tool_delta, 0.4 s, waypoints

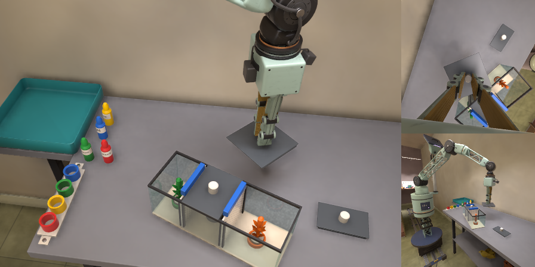R 152 660 641, 0 100 0, 14 0 -99, 22. Base. Camera 1653, 0 72 69, 100 0 0

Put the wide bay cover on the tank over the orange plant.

R471642472498497469491 B500500500
